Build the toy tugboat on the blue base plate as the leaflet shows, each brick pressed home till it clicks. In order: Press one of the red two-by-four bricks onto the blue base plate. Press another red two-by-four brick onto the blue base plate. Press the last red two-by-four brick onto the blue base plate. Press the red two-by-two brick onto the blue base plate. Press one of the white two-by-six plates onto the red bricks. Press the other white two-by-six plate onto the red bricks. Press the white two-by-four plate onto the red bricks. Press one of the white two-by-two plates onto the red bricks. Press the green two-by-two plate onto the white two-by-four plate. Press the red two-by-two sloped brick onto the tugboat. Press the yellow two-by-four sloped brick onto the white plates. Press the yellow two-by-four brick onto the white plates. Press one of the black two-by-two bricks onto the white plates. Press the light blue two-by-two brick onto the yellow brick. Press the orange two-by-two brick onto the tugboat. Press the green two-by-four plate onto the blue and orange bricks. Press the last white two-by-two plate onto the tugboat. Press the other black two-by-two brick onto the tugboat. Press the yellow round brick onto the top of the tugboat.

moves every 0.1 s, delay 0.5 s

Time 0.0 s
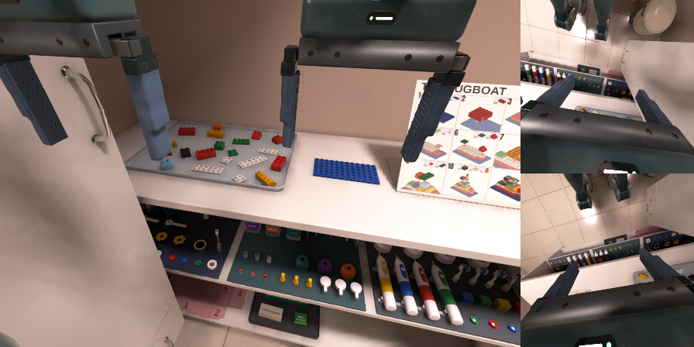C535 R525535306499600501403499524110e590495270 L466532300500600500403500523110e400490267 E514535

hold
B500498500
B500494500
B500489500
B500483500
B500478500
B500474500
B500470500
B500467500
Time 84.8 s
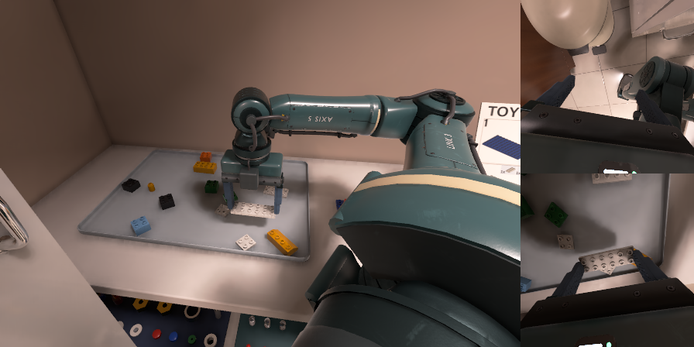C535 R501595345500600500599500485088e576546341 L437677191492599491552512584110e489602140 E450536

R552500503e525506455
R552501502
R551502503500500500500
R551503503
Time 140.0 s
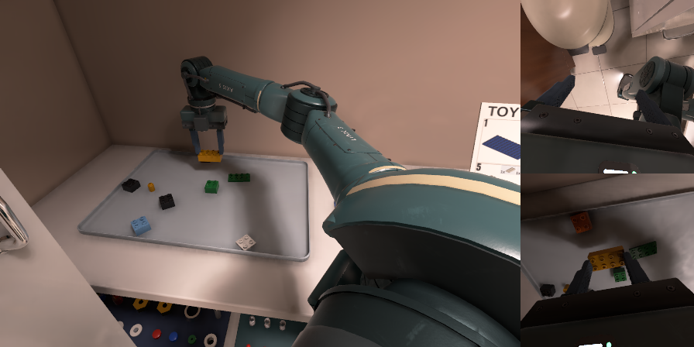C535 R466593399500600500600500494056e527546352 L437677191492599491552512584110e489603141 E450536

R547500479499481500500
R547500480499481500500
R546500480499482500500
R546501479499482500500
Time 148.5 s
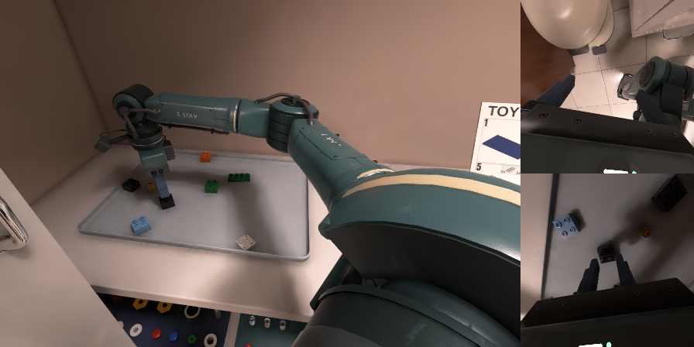C535 R442599364500600500452499588030e516550350 L437677191492599491552512584110e489603141 E450536

R500502500
hold
R500501500499500500483
hold
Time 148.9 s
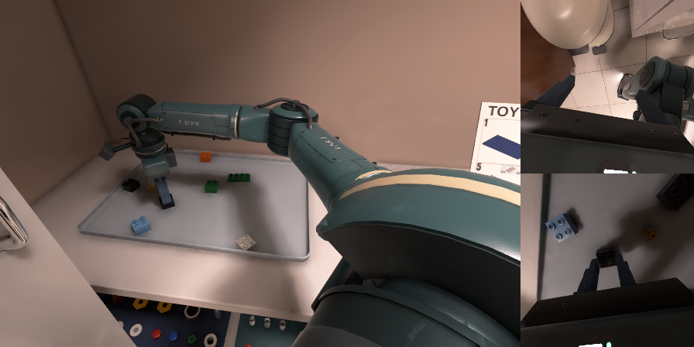C535 R443604364500600500453500588030e517552350 L437677191492599491552512584110e489603141 E450536

hold
hold
hold
hold
R500493500
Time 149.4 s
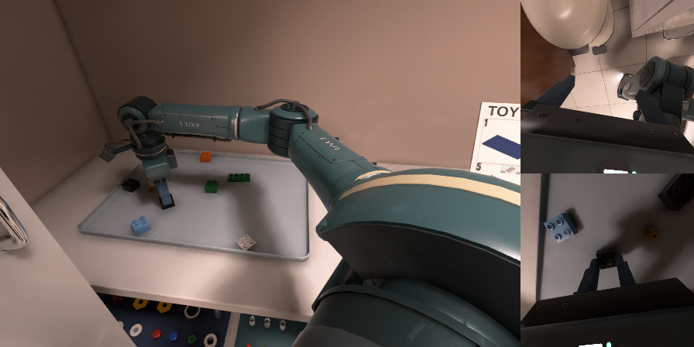C535 R443605364500600500453500588026e517553350 L437677191492599491552512584110e489603141 E450536

R502484500500501500500
R512471499501503500500
R524465498500505500500
R538469497500507500500
R548479496500508499500
R553487495500508499500
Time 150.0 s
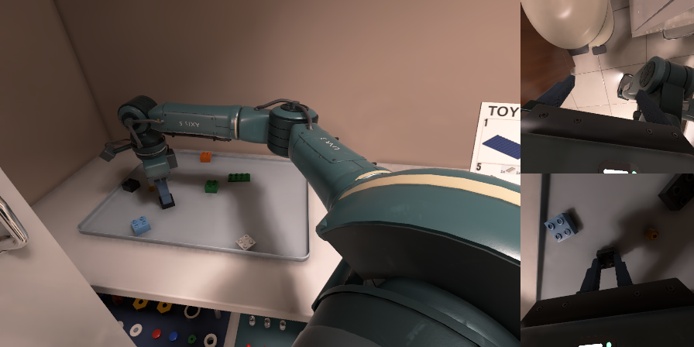C535 R443604364500600500453500588024e517552350 L437677191492599491552512584110e489603141 E450536

R555493495499508499500
R555497495499508499500
R556500494499508500500
R555501495499508500500
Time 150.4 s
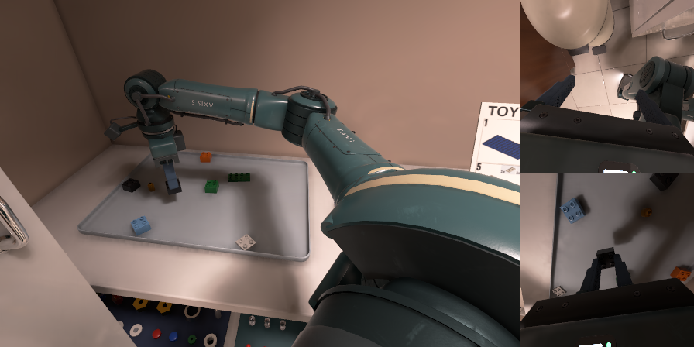C535 R450592363499600500458500591024e526547352 L437677191492599491552512584110e489603141 E450536

R555500495499508500500
R555500495500508499500
R555500495500508499500
R556500495500508499500
